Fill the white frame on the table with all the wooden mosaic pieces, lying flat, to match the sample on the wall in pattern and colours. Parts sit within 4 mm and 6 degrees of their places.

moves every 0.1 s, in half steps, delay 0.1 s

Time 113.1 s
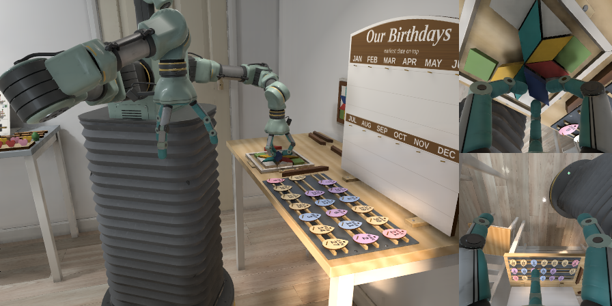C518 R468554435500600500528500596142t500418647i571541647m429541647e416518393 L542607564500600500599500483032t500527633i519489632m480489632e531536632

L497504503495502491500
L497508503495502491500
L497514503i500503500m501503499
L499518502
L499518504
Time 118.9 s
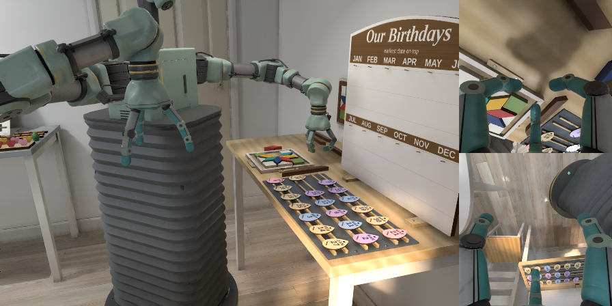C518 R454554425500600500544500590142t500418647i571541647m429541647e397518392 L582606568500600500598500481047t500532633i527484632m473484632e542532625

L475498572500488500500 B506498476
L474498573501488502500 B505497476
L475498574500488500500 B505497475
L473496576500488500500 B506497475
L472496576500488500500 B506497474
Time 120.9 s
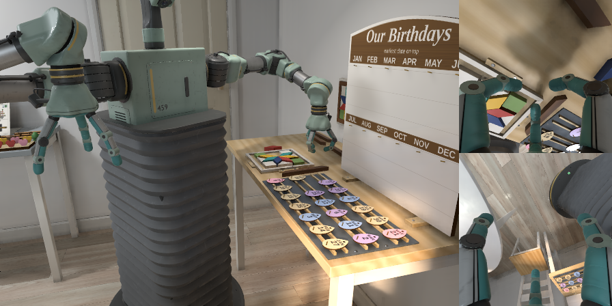C518 R421554412500600500573500569142t500418647i571541647m429541647e356518402 L582606568500600500598500481047t500532633i527484632m473484632e544522622

L480498555500490500500 B504498482
L482498554500492500500 B504498483
L482498549500492500500 B503498484
L486498546500494500500 B503498485
L486498541500494500500 B503498487
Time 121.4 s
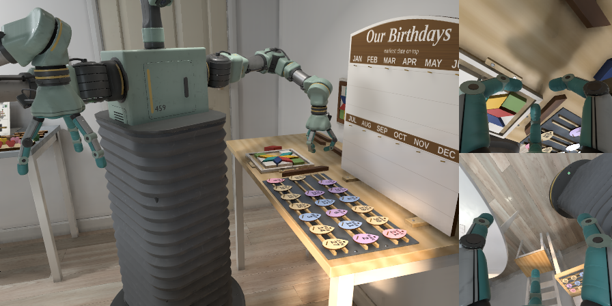C518 R414554412500600500577500564142t500418647i571541647m429541647e349518405 L582606568500600500598500481047t500532633i527484632m473484632e543520620

L486498538500494500500 B503499488
L487498534500494500500 B503499489
L490498531 B502499490
L491498526500496500500 B502499492
L492496522 B502499494
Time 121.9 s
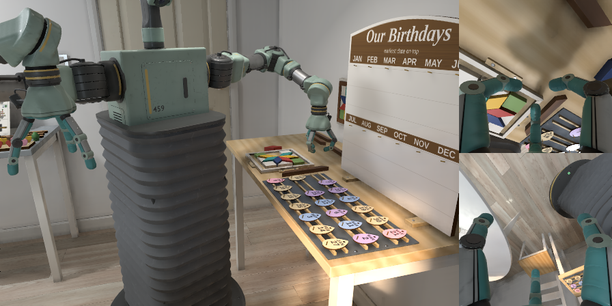C518 R410554411500600500579500561142t500418647i571541647m429541647e344518407 L582606568500600500598500481047t500532633i527484632m473484632e542518618

L494496518500496500500 B501499495
L496498512 B501500496
L495498509
Le494506505
hold
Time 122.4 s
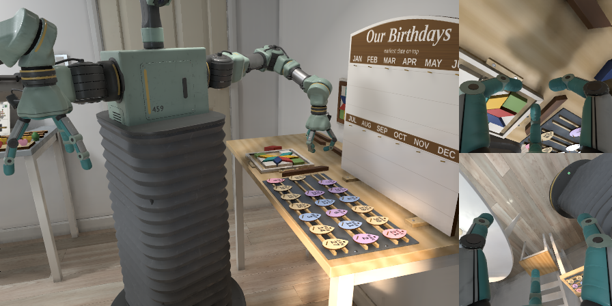C518 R409554411500600500580500560142t500418647i571541647m429541647e342518408 L582606568500600500598500481047t500532633i527484632m473484632e541517617

hold
hold
hold
hold
L506494502500496500500t500496500i496502500m504502500
L515492504500492500500
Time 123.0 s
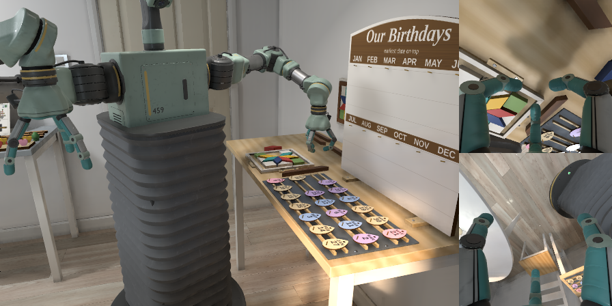C518 R409554411500600500580500560142t500418647i571541647m429541647e343518408 L582606568500600500598500481047t500532633i527484632m473484632e541518618

L532492504500480500500i496502500m504502500
L551494506500468500500t500495499i496502500m504502500
L571496507500450497500t500497499i498501499m502501499
L582498508500438497500t500497500i498501500m502501500
L587498509500428497500t500499499i498501499m502501499
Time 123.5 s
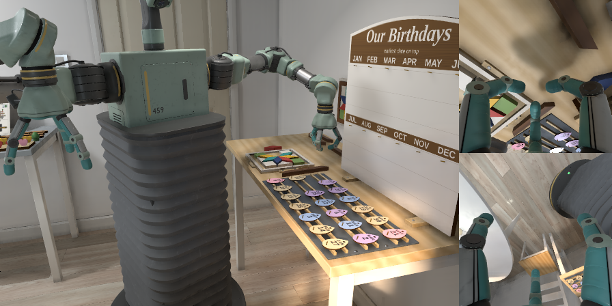C518 R409554411500600500580500560142t500418647i571541647m429541647e343518408 L590605569500600500600500499035t500525632i522487632m478487632e544519615

L587496509500424497500t500499501i499501501m501501501
L585496508500422497500t500500499i498501499m502501499
L582496508501422496500t500501501i500500501m499500501
L584500509501422496500t500499500m500500501
L585502508500422497500m500500501
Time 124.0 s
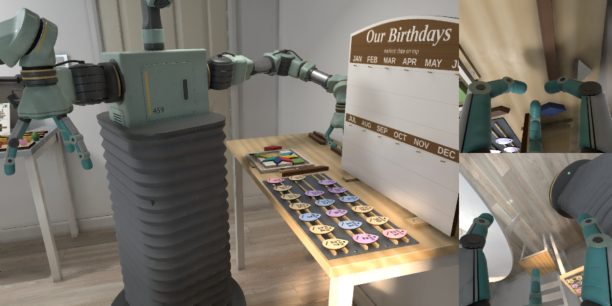C518 R409554411500600500580500560142t500418647i571541647m429541647e343518408 L609605571502600500585499552032t500525632i520488632m480488632e553522608

L589510509498424496500t500499500
L587520509498428496500
L577530509500442497500
L561536507500460497500
L536534505500478497500
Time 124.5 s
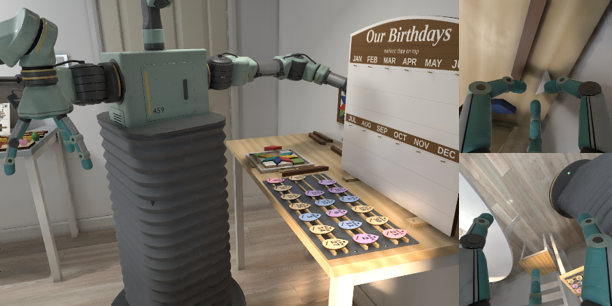C518 R409554411500600500580500560142t500418647i571541647m429541647e343518408 L628608573503600500546498589032t500524633i521488633m479488633e563526595

L518528503
L503514502
hold
R497498500
hold
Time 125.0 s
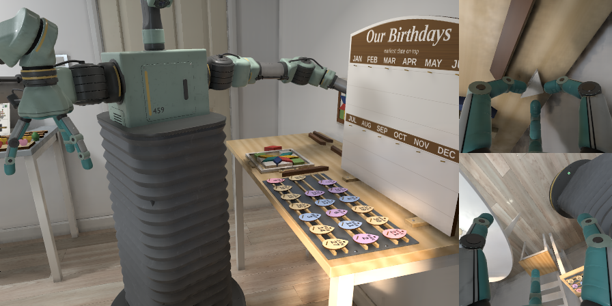C518 R409554411500600500580500560142t500418647i571541647m429541647e343518408 L633614574504600501537498593032t500524633i521488633m479488633e567529589

hold
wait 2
L496496499
hold
hold
L498496499
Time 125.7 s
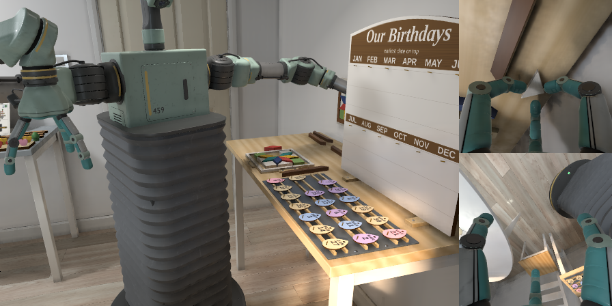C518 R409554411500600500580500560142t500418647i571541647m429541647e343518408 L633614574504600501537498593032t500524633i521488633m479488633e567529589

hold
hold
L499510502
L499520502
L498520503
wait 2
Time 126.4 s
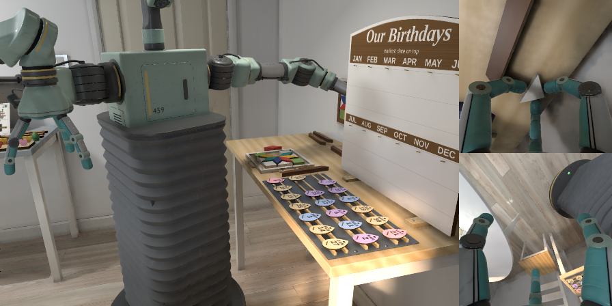C518 R409554411500600500580500560142t500418647i571541647m429541647e343518408 L633617574504600501537498593032t500524633i521488633m479488633e568530588

hold
Lt500496500i496502500m504502500
Lt500495500i495503500m505503500
hold
Lt500497500i495503500m505503500
Lt500500499i498501498m502501498
hold
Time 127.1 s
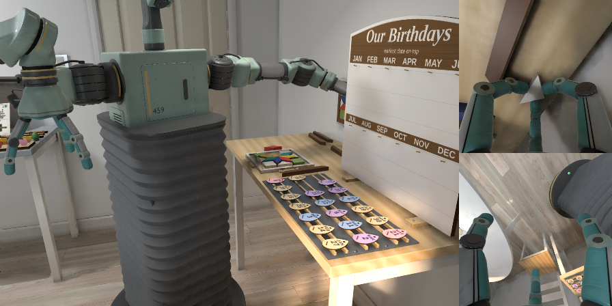C518 R409554411500600500580500560142t500418647i571541647m429541647e343518408 L633617574504600501537498593024t500520633i518490633m483490634e568530588

hold
hold
hold
hold
Lm501501500
hold
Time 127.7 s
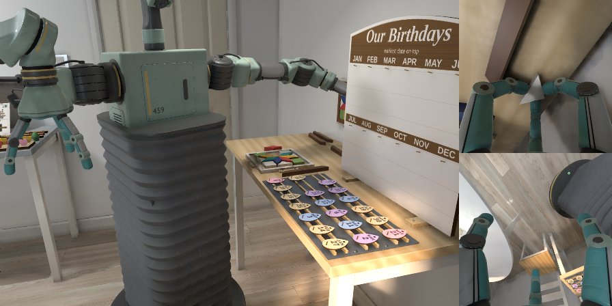C518 R409554411500600500580500560142t500418647i571541647m429541647e343518408 L633617574504600501537498593024t500520632i518490632m483490632e568530588

hold
L500488500i499501500
L496476499m502500499
L485458496501502498500
L466444491500508500500i498501499
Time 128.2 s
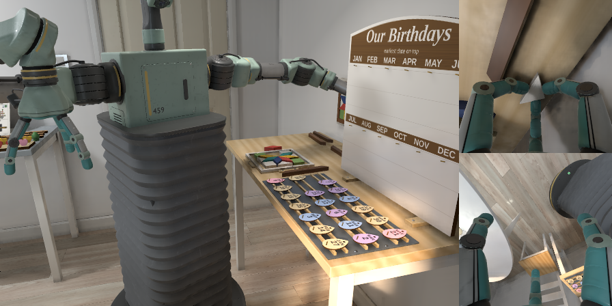C518 R409554411500600500580500560142t500418647i571541647m429541647e343518408 L633616574504600501537498593024t500520632i518490633m483491633e568530588

L435442485502518501500
Re502500497 L406446478502530501500e446480577
L383462475502542501500e438486581
L371476474499552502500
L365488479499558502500
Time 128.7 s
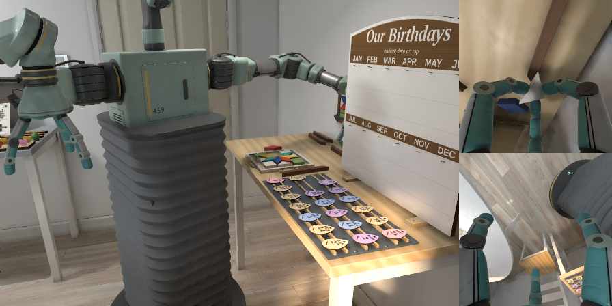C518 R409554411500600500580500560142t500418647i571541647m429541647e343518408 L617605569504600501554497584024t500520632i518490633m483490632e558525602

L364494486499562502500
L362496495500568503500m501501499
L364498506499570504500e432480556
L365498517499572504500e423480557
L368498530499572502500
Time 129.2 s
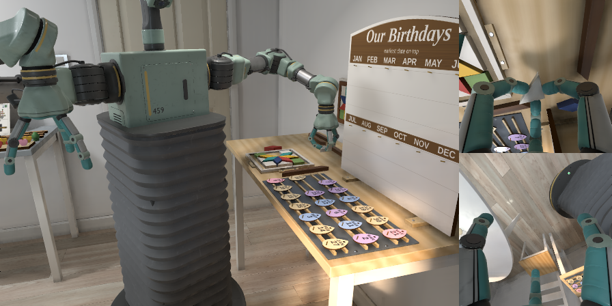C518 R409554411500600500580500560142t500418647i571541647m429541647e343518408 L588605567503600499587497549024t500520632i518490633m483491632e544521616

L371498542499572502500
L373496553499568502500
L378498563499564502500
L383500569497560500500e388454540
L388506573497554500500e390458531
